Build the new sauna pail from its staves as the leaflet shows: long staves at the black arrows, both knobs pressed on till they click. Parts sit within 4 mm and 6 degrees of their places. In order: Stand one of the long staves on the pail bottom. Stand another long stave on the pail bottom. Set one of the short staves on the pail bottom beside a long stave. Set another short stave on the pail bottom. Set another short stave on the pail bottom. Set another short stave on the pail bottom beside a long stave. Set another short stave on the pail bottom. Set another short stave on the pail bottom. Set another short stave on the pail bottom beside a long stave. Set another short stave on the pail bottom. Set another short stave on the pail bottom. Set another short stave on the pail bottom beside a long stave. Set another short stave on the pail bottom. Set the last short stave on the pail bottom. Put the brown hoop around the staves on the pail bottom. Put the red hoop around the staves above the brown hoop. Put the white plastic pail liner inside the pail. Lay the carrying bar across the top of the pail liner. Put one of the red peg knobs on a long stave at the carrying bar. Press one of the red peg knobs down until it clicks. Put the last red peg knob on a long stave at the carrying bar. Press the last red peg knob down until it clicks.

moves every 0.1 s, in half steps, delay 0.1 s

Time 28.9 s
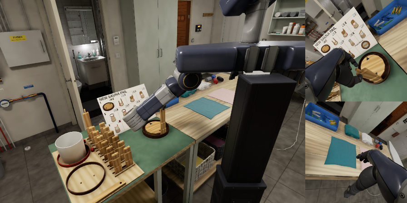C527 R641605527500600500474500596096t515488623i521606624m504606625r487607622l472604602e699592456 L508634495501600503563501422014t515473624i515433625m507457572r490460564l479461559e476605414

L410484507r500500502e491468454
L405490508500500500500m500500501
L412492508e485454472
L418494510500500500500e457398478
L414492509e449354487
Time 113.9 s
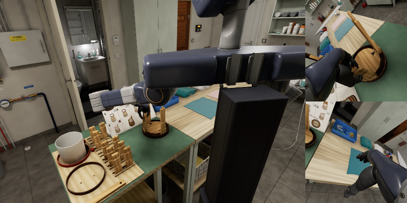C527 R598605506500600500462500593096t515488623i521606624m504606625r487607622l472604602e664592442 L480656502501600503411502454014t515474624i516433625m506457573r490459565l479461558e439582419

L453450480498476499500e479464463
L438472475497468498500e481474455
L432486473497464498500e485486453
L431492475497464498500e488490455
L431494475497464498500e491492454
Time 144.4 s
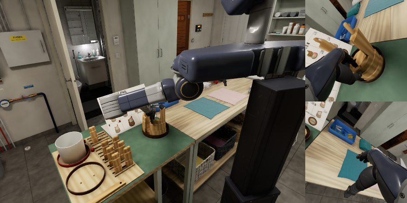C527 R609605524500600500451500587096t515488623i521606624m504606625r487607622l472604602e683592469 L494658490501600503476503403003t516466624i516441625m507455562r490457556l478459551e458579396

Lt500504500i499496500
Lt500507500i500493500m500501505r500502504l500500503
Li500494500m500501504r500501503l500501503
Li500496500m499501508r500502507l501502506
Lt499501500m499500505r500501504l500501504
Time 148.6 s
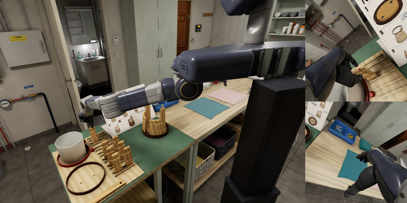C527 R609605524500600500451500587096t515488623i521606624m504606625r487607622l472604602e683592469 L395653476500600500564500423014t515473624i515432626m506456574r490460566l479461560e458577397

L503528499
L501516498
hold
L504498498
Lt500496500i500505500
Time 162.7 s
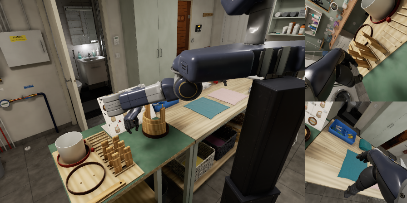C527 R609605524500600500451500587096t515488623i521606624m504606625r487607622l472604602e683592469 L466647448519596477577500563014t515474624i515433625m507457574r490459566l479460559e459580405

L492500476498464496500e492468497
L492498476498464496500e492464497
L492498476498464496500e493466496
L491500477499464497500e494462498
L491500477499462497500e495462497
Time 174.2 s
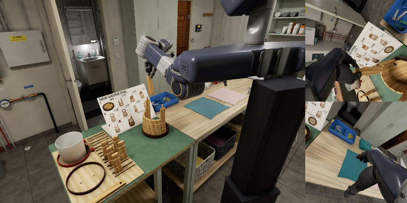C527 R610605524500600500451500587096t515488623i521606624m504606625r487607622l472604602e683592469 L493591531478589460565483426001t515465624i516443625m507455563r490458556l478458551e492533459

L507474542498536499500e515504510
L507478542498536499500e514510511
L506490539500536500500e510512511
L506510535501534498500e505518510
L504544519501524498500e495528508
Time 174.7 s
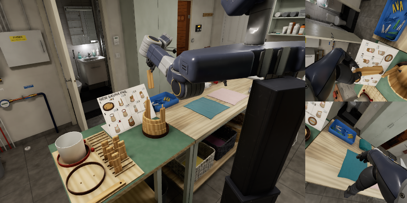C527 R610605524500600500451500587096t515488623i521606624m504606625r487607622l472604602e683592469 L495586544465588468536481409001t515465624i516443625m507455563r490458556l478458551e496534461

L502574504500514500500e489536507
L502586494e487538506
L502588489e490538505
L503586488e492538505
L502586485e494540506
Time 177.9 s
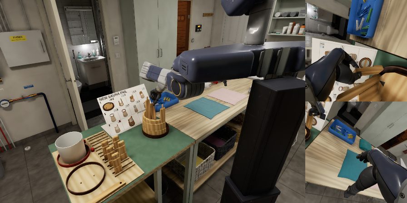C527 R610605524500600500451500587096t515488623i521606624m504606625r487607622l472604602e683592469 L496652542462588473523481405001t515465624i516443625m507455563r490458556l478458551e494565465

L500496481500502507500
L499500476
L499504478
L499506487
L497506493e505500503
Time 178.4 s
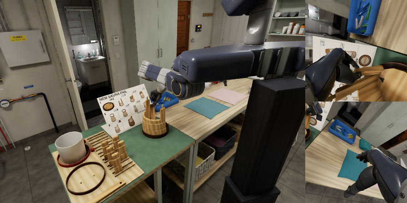C527 R610605524500600500451500587096t515488623i521606624m504606625r487607622l472604602e683592469 L496652538459587473523482404001t515465624i516443625m507455563r490458556l478458551e491564464

L498506496i501508497r500499500
L500502500
L499502502
L497500505
L496502507
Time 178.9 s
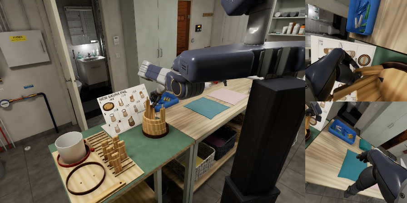C527 R610605524500600500451500587096t515488623i521606624m504606625r487607622l472604602e683592469 L496654538459587473523481404001t515465624i516443625m507455563r490457556l478458551e492564464

L497502505
L501502498504500500500
L502502489508502503500
L502502478514500504500
L504502472518500505500e476498485
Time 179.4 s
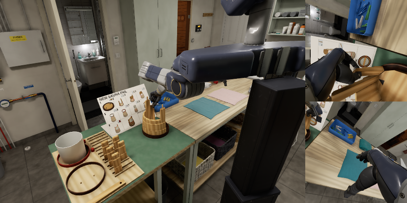C527 R610605524500600500451500587096t515488623i521606624m504606625r487607622l472604602e683592469 L496655538458587476522484404000t515465624i516443625m507455563r490457556l478458551e492565464

L508504469518500505500e474510481
L507504471518500505500
L505504482
L500502493504500500500
L501498498
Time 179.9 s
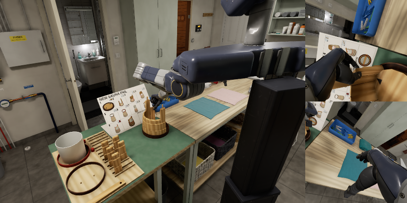C527 R609605524500600500451500587096t515488623i521606624m504606625r487607622l472604602e683592469 L497656533455588489523500403001t515465624i516443625m507455563r490457556l478458551e486565460

L501498498
hold
hold
L500502496499500502500
L499508494499502502500
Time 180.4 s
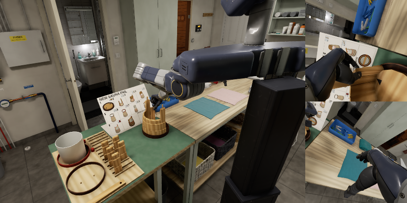C527 R610605524500600500451500587096t515488623i521606624m504606625r487607622l472604602e683592469 L497656533455588490523501403001t515465624i516443625m507455563r490457556l478458551e486565460

L499510497
L499510497t501493498i501506498
Lt500498499i500502499
Lt500501500i500499500
Lt500502500i500498500
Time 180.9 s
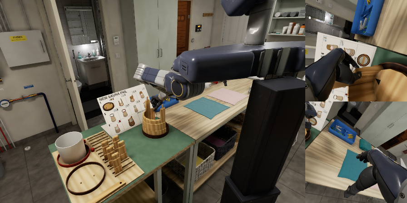C527 R610605524500600500451500587096t515488623i521606624m504606625r487607622l472604602e683592469 L497659532454588490522500402001t515465624i516443625m507455563r490457556l478458551e486567460

Lt500503500i499497500
Lt500504500i499496500
Lt500507500i499492500m500501505r500501502l500500503
L499498497m500501504r500502506l500501503
Lm499501508r500501504l501502506
Ll500501504
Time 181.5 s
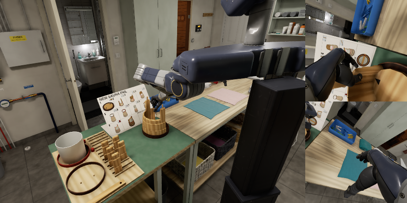C527 R609605524500600500451500587096t515488623i521606624m504606625r487607622l472604602e683592469 L497659532454588490522500402010t515471624i515436625m507456565r490458557l478459552e486567460

L501496498m499499504r500502503l500500503
L506482499m500500502r500502504l500500502
L510464499m500500502
L507442500m500500502e497464501
Re499498502 L503422499m500500502r500499501l501500501e493448496
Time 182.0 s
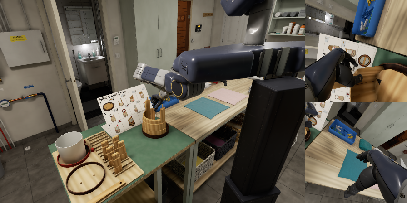C527 R609605524500600500451500587096t515488623i521606624m504606625r487607622l472604602e683592469 L498655533454588490522500402014t515474624i515432625m506457572r490461564l478460558e486565460

L499406497r500499501e491442492
L500396496r500499501e488440485
L497392493500502500500l500501501e487438480
L494398491500506500500e482438469
L483420478500518496500e468450454
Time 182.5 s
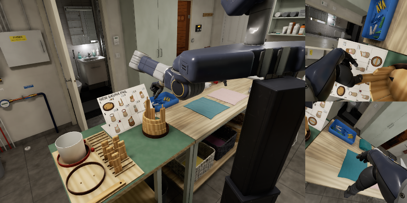C527 R610605524500600500451500587096t515488623i521606624m504606625r487607622l472604602e683592469 L498629532454588491521501402014t515474624i515432625m506457574r490460566l479460559e482548456

L475448465500528493500
L468480461501532491500e438500423
L466502460499534490500e434538421
L465514459499536490500e441546418
L466514460498536492500e454528419
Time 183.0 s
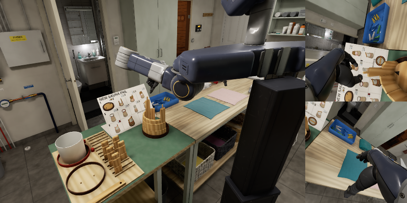C527 R610605524500600500451500587096t515488623i521606624m504606625r487607622l472604602e683592469 L492618525458591502496500400014t515474624i515432625m506457574r490460566l478461560e468543437

L468514461498536492500e469510429
L471514460498536492500e480498438
L471514460496536491500e484500440
L468512461495536492500
L468512461495534492500
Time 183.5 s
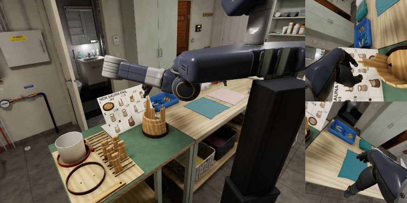C527 R609605524500600500451500587096t515488623i521606624m504606625r487607622l472604602e683592469 L483622515469594513462500408014t515474624i515432625m506457574r490460566l478461560e459546417

L471514460495536492500
L475514458495536492500
L479514458494536494500
L485512457494538494500
L487512456494538494500
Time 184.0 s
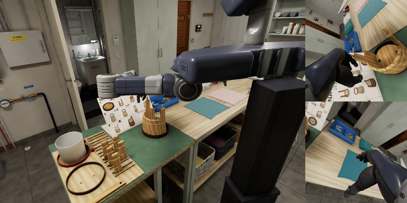C527 R609605524500600500451500587096t515488623i521606624m504606625r487607622l472604602e683592469 L475626504481597517434500425014t515474624i515432625m506457574r490460566l478461560e456561402

L488514455493536496500e502526489
L491514454490536496500e502516501
L493514455490536496500e501512506
L496514455490536496500
L498514451490536496500
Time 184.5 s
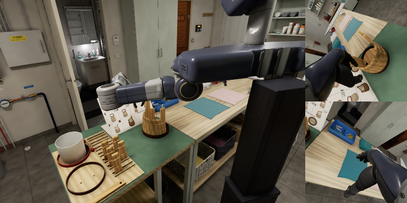C527 R609605524500600500451500587096t515488623i521606624m504606625r487607622l472604602e683592469 L473630492492598515412500453014t515474624i515432625m506457574r490460566l478461560e456569399

L498512451492536497500
L499512452491534499500
L499514452491534499500e499494513
L499514452491536499500
L498512454490536501500
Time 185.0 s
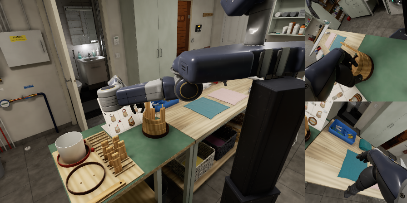C527 R609605524500600500451500587096t515488623i521606624m504606625r487607622l472604602e683592469 L472634479499600509401500486014t515474624i515432625m506457574r490460566l478461560e456570399

L500516455490534501500
L501518458490532501500
L501524465492526502500
L502528475494518501500e501506513
L501518487497510501500e501502510
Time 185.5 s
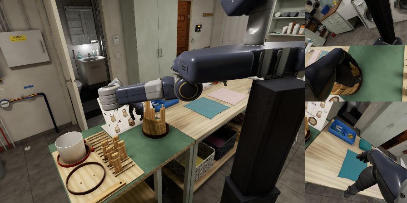C527 R609605524500600500451500587096t515488623i521606624m504606625r487607622l472604602e683592469 L471639467500600501401499517014t515474624i515432625m506457574r490460566l478461560e457571402

L502506494e500500507
Le500498504
hold
hold
hold
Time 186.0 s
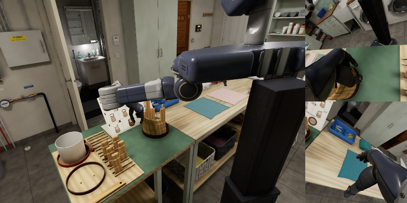C527 R609605524500600500451500587096t515488623i521606624m504606625r487607622l472604602e683592469 L471642466499600500402499521014t515474624i515432625m506457574r490460566l478461560e457571403

hold
hold
L503500499
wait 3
B499504500
B497515500
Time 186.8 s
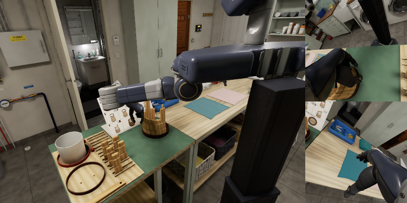C527 R609605524500600500451500587096t515488623i521606624m504606625r487607622l472604602e683592469 L472642466499600500402499521014t515474624i515432625m506457574r490460566l478461560e457571403

B495527500
B494534500
B495531500
B497520500
hold
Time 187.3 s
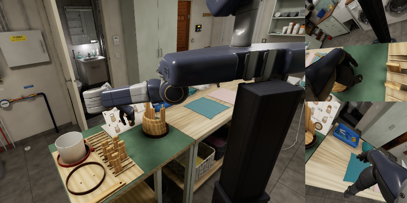C527 R594604518501600500451500587096t515488623i521606624m504606625r487607622l472604602e670592464 L456643459500600500402500521014t515474624i515432625m506457574r490460566l478461560e444571397

hold
hold
hold
hold
hold
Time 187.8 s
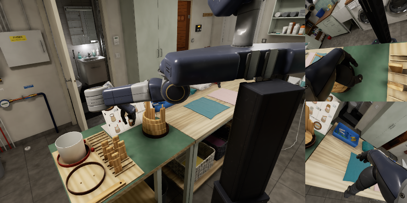C527 R597605519499600500451500587096t515488623i521606624m504606625r487607622l472604602e669592463 L459642461499600500402499521014t515474624i515432625m506457574r490460566l478461560e442571397

hold
hold
hold
hold
L502488489500508500500
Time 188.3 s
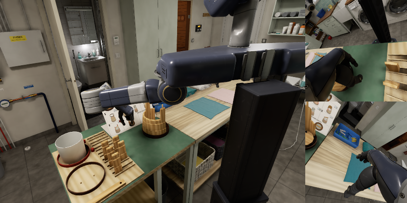C527 R594605518501600500451500587096t515488623i521606624m504606625r487607622l472604602e668592464 L457642460500600500402500521014t515474624i515432625m506457574r490460566l478461560e442571397

L493482477500516500500
L488492466500524500500
L487504461500532500500
L488510459500536500500
L489512458500536500500e499494497
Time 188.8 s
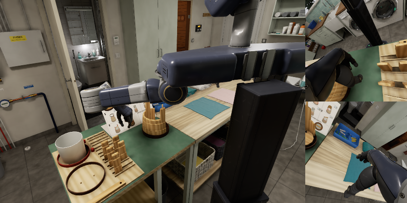C527 R595605518500600500451500587096t515488623i521606624m504606625r487607622l472604602e668592463 L455641453500600500409499542014t515474624i515432625m506457574r490460566l478461560e442570395

L489514458500534500500e498490499
L489514458499534502500
L489516458499536502500
L490518460498534499500
L491524469498526499500
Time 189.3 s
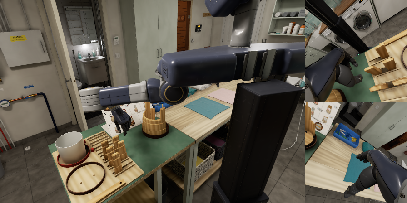C527 R595605518500600500451500587096t515488623i521606624m504606625r487607622l472604602e668592463 L451646441500600500428499570014t515474624i515432625m506457574r490460566l478461560e442568393

L495528478500516500500
L498518489500508500500
hold
hold
hold
hold
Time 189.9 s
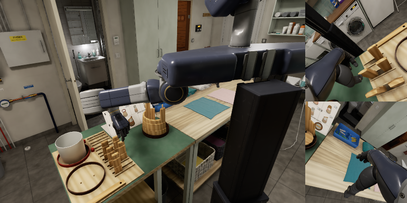C527 R595605518500600500451500587096t515488623i521606624m504606625r487607622l472604602e668592464 L450650438500600500436500577014t515474624i515432625m506457574r490460566l478461560e442570392

hold
L500500496
hold
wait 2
L501514498501502503500
L499530497e500508514
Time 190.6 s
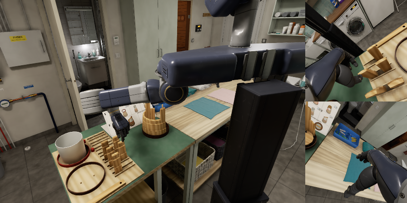C527 R595605518500600500451500587096t515488623i521606624m504606625r487607622l472604602e668592464 L449650437500600500436500577014t515474624i515432625m506457574r490460566l478461560e442570392

L499536497e502516515
L499532497500500500500e504522509
L501518498e502512508
L501504498
R502498497
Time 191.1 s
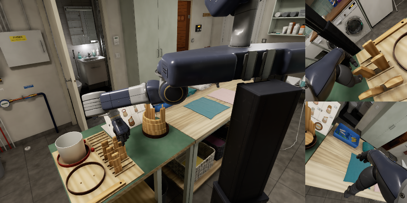C527 R595605518500600500451500587096t515488623i521606624m504606625r487607622l472604602e668592463 L449659437499600500437500578014t515474624i515432625m506457574r490460566l478461560e443574394

Lt500496500i500504500
Lt500495500i500505500
Li500505500
Lt500496500i500505500
Lt500496500i500505500
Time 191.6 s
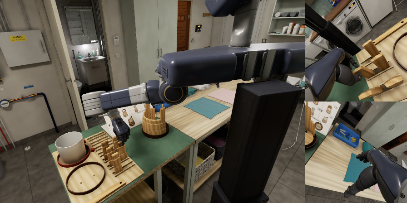C527 R595605518500600500451500587096t515488623i521606624m504606625r487607622l472604602e668592463 L449658437499600500437500578007t515469624i515437625m506457574r490460566l478461560e443574394

Lt500496500i500505500
Lt500496500i501506500
Lt500496500i501506500
Lt501497499i501504499
Lt501493498i501507497m500500498r500500498l501499498
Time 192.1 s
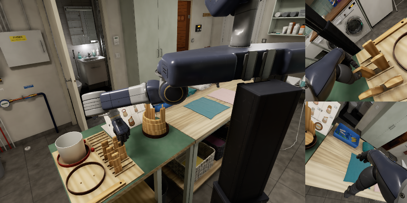C527 R595605518500600500451500587096t515488623i521606624m504606625r487607622l472604602e668592463 L449658437499600500437500578002t515466625i516442627m506457574r490460566l478461560e443574394

Lt501491497i501508496m500500497r500500497
Lt501489497i501510497m500500497l501500497
Lm500500497r500500497l501500497
Lt501490497m500500497r500500497
Lm500500497l500500498
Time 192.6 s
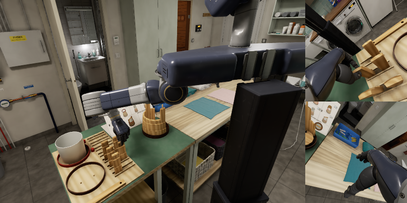C527 R595605518500600500451500587096t515488623i521606624m504606625r487607622l472604602e668592463 L449659437499600500437500578000t515465624i516443626m506457571r490460563l479461557e443574394

L503496499m500500497r500500497l500500498
L504476500501498498500
L508452505501494498500m500500497r500499497l500499498
L523444524502482501500
L540444545502470501500m500500497r500499498l500499498e498486511
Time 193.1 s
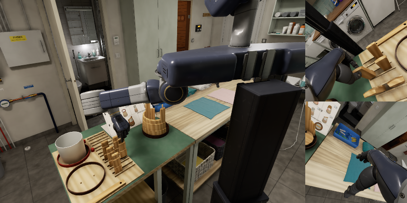C527 R595605518500600500451500587096t515488623i521606624m504606625r487607622l472604602e668592463 L450653438500600500435500576000t515465624i516443626m506456567r490460559l479460554e442572393

L548450554502464501500e498488518
L550456555502462501500e498488518
L548458554502462504500m500499499r500499499l500499499
L548458554502462504500
L548460554502462501500
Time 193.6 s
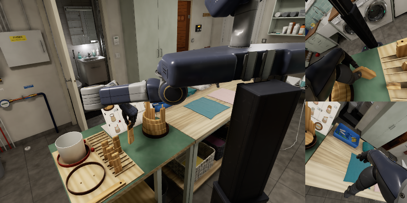C527 R595605518500600500451500587096t515488623i521606624m504606625r487607622l472604602e668592464 L462640453497600501414497551000t515465624i516443626m506456564r490459557l478459552e442568396

L548460554502464501500r499498499e501490522
L547458553502464504500e501486522
L548458554502462504500e501484522
L548460554502462501500e501482524
L547458556501462503500
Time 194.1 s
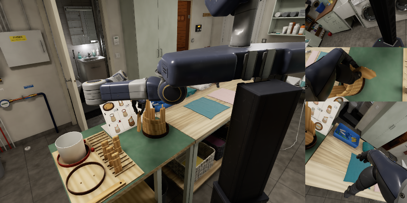C527 R595605518500600500451500587096t515488623i521606624m504606625r487607622l472604602e668592463 L476628470494600501401494514001t515465624i516443626m507455563r490457556l478458551e442565402

L544458558501462503500
L541458559501462503500
L538458560501462503500e509470541
L537458561501464503500e511464542
L534458562501464503500e514464545
